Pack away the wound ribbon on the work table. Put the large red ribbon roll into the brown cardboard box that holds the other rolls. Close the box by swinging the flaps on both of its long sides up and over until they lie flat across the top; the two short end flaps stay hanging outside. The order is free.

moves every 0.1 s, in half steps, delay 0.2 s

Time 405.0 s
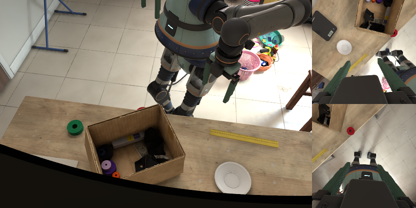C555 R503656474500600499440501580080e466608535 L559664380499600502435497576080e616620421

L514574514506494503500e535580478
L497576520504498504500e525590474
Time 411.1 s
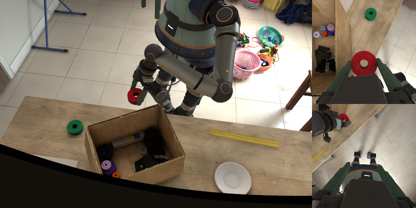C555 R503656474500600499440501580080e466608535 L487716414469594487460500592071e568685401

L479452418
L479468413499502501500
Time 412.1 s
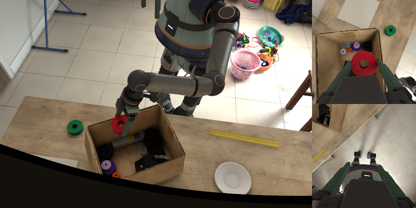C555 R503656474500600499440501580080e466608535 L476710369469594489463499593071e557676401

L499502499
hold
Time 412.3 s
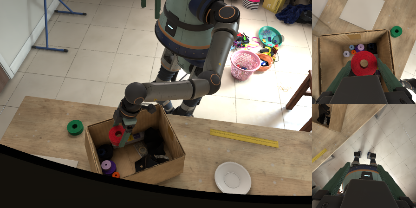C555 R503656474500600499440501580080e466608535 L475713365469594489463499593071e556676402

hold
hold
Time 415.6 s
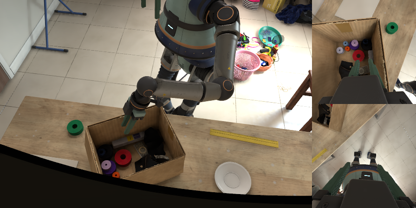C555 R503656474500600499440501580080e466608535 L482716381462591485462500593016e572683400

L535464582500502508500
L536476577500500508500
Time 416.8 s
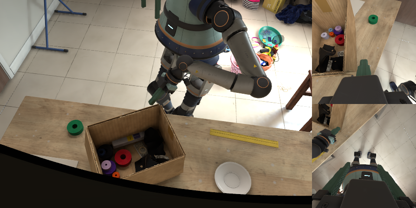C555 R503656474500600499440501580080e466608535 L505729414445581479463499593000e604684404

L536584515496500507500e528502514
L523550508497500506500
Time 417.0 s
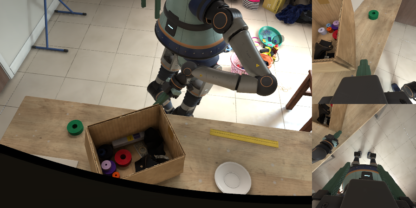C555 R503656474500600499440501580080e466608535 L509739416442578477463500593000e610683407

L509516503
hold
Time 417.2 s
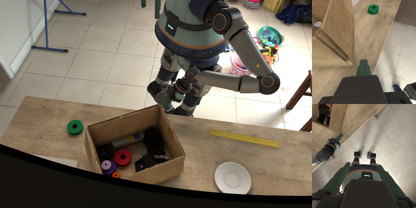C555 R503656474500600499440501580080e466608535 L513748418440577476463500593000e613684408

hold
L497512466
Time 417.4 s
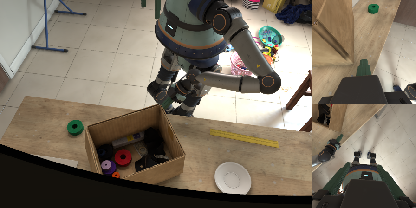C555 R503656474500600499440501580080e466608535 L513749418440576476463500593000e614683409

L496522438500502497500
L494510449
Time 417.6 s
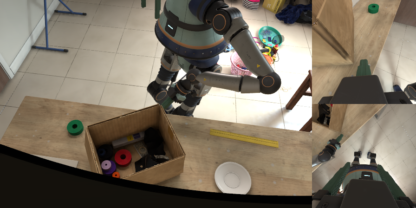C555 R503656474500600499440501580080e466608535 L513749417440576476463500593000e614683409

L491494475
L490488490
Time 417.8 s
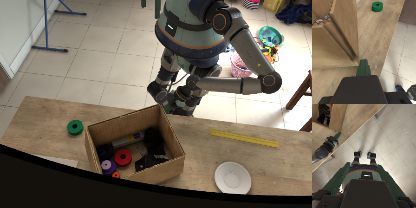C555 R503656474500600499440501580080e466608535 L513751409441577476463500593000e614682408

L489490494
L490494502
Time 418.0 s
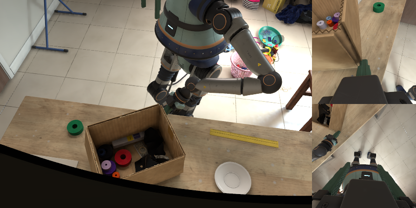C555 R503656474500600499440501580080e466608535 L511750408441577477463500593000e613681408

L493496507
L490494521
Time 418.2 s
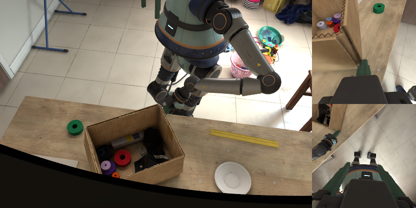C555 R503656474500600499440501580080e466608535 L510749408441577477463500593000e613682408

L486490534
L485488538
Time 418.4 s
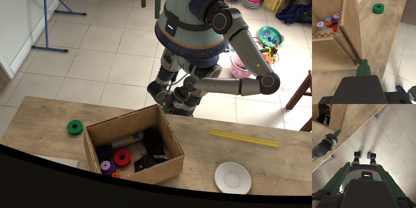C555 R503656474500600499440501580080e466608535 L509749410441577477463500593000e612684408

L486490537
L499498527
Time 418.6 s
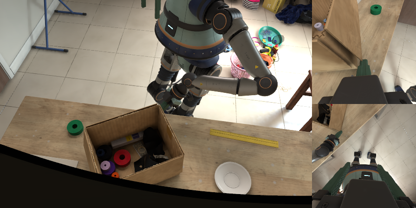C555 R503656474500600499440501580080e466608535 L508748413441577477463500593000e611685408

L514510508
L527516470
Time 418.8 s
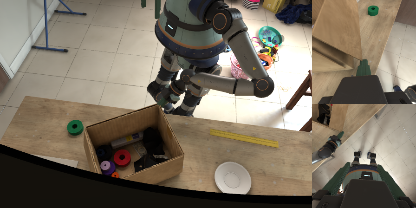C555 R503656474500600499440501580080e466608535 L507747417441577477464500593000e609688408

L528516440
L509502450
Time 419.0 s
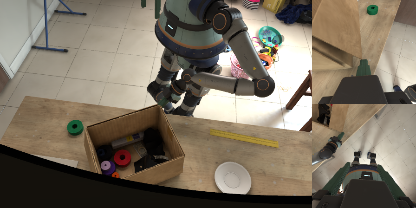C555 R503656474500600499440501580080e466608535 L509749416441577477464500593000e610688408

L490488482
L478478512504502501500
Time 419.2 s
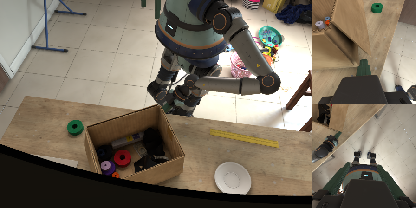C555 R503656474500600499440501580080e466608535 L511750409441577477464500593000e613682408

L472472531507506504500
L474466541510508504500
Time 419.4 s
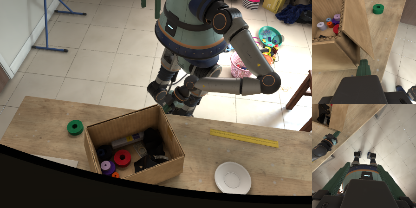C555 R503656474500600499440501580080e466608535 L509747409440577478464499593000e612683408

L478458543510510504500
L481448543514514505500
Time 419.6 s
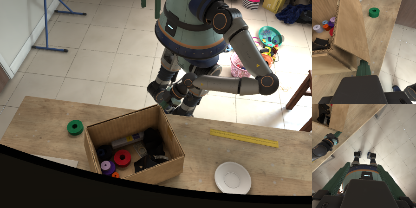C555 R503656474500600499440501580080e466608535 L506744414438577482467495594000e611683407

L484438540517516505500
L486430537520518508500
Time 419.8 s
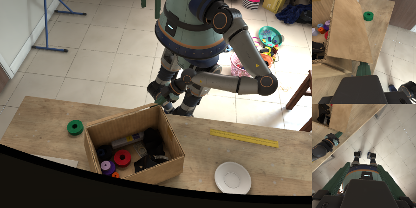C555 R503656474500600499440501580080e466608535 L504738419436576489472490595000e610682406

L489426531520518508500
L492424523514514505500
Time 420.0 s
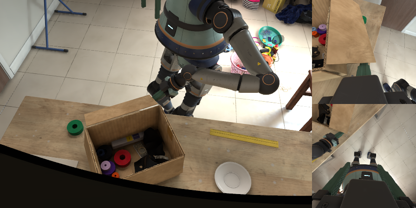C555 R503656474500600499440501580080e466608535 L502731423434575499478482596000e611678406

L493424513509508503500
L499424501
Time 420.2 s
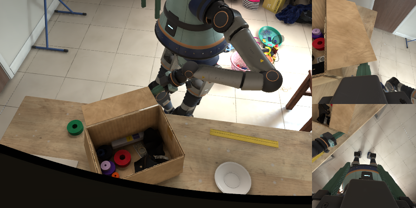C555 R503656474500600499440501580080e466608535 L501722425432573507484476596000e611675405

L503426489501500501500
L508426472496498504500
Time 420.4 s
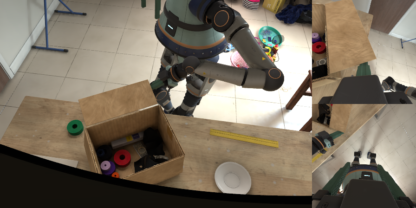C555 R503656474500600499440501580080e466608535 L501716426432573509486474596000e611674405

L515426453493496507500
L525436429490494507500
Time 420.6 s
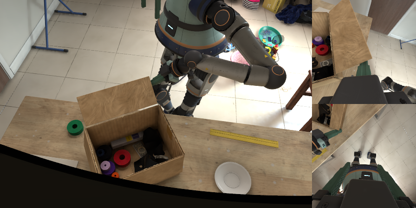C555 R503656474500600499440501580080e466608535 L502708424431572509485474596000e612671405

L531452411489494509500
L536476403
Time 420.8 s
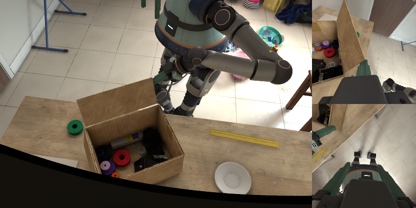C555 R503656474500600499440501580080e466608535 L504700418429571505484477596000e616666406

L536500406
L532524416
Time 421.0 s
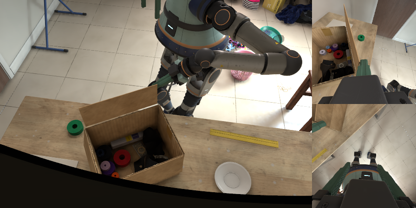C555 R503656474500600499440501580080e466608535 L508695408427569501483481597000e621658409

L527540426
L523554436
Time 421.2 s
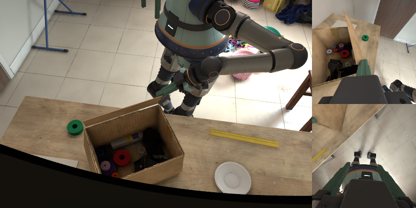C555 R503656474500600499440501580080e466608535 L512696398427568501483480597000e625653412

L519560452
L511540474
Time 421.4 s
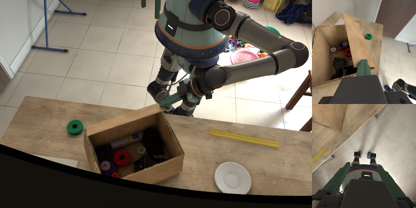C555 R503656474500600499440501580080e466608535 L515701390427568501483480597000e625653413

hold
hold
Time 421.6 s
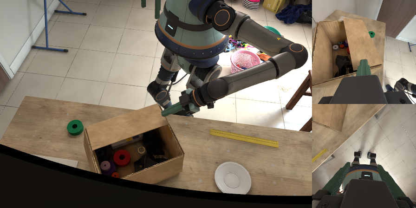C555 R503656474500600499440501580080e466608535 L517708385427568501483480597000e625654413

L500500500
L506504494500498500500
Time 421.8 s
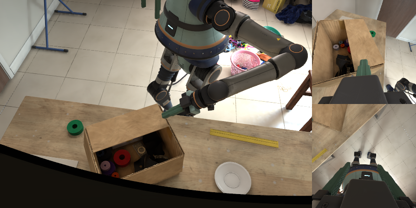C555 R503656474500600499440501580080e466608535 L517708385427568501483480597000e625654413

L535516476499498499500
L569530452497498497500
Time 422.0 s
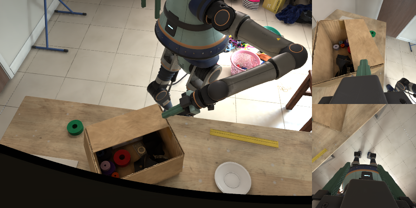C555 R503656474500600499440501580080e466608535 L517708385427568501483480596000e625654413

L580540438497496497500
L574546435500496497500
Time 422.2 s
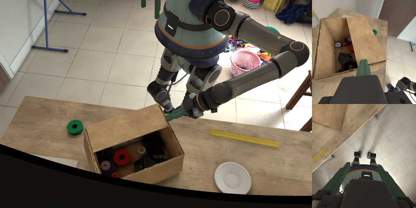C555 R503656474500600499440501580080e466608535 L525711380428569500482482597000e627651415

L559552434500498494500
L543556433
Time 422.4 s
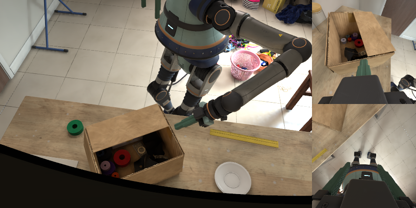C555 R503656474500600499440501580080e466608535 L533716373428570498480482596000e628650416

L530562432499498496500
L523566430499498496500
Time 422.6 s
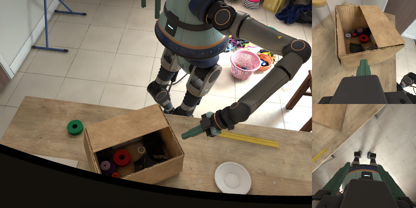C555 R503656474500600499440501580080e466608535 L537721368429571498479482596000e628652415

L516572429498498493500
L509574425
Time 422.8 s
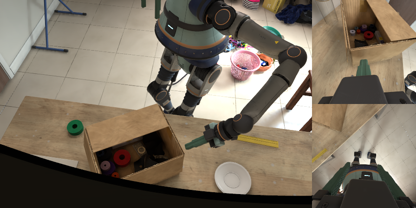C555 R503656474500600499440501580080e466608535 L540727360430572498479483596000e625656413

L508576424499496496500
L506572428499496496500
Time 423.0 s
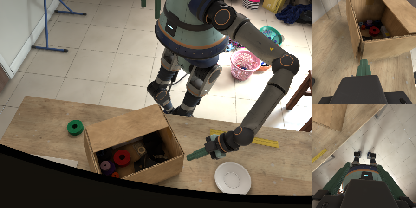C555 R503656474500600499440501580080e466608535 L542735352432573497478483596000e621662409

L504542456499498496500
L501514484
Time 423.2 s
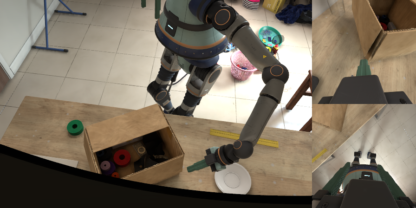C555 R503656474500600499440501580080e466608535 L543745342433574496477484596000e610674404

hold
hold
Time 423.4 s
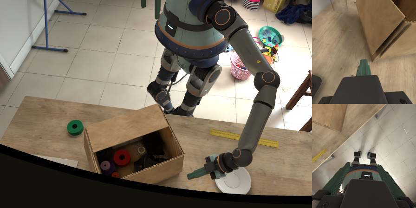C555 R503656474500600499440501580080e466608535 L543747340433575496477484596000e608676404

L482514527499494499500
L464524551499492499500
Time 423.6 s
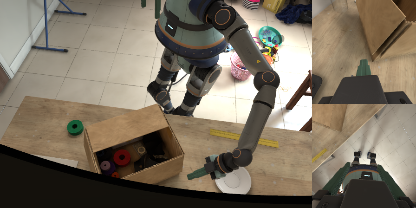C555 R503656474500600499440501580080e466608535 L543747340434575496476484596000e608676404

L468512541
L479494513
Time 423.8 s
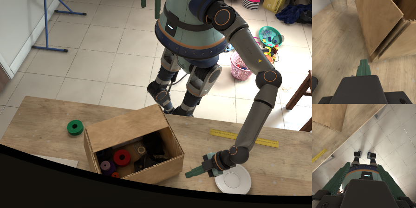C555 R503656474500600499440501580080e466608535 L539750346434575494473485595000e611674405

L484488499
L489490497
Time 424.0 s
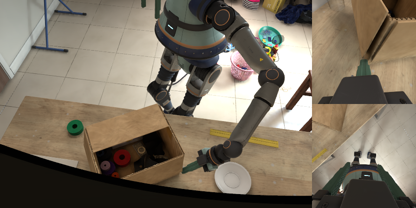C555 R503656474500600499440501580080e466608535 L537750347434575493473485595000e612673405

L494494494
L500494489
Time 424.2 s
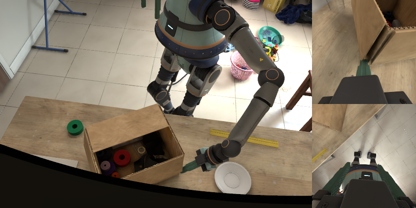C555 R503656474500600499440501580080e466608535 L536749347435575493473485595000e611673405

L504492482
L508490474
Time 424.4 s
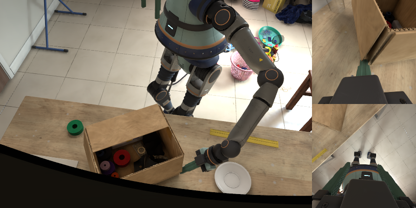C555 R503656474500600499440501580080e466608535 L535749347434575493473485595000e611673405

L512490473e486500495
L514492474
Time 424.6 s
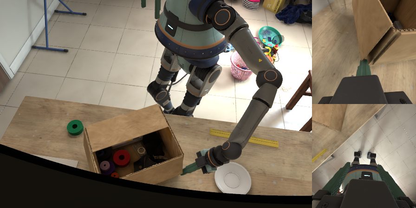C555 R503656474500600499440501580080e466608535 L536747343434575493473485595000e609674404

L515500487
L514512505
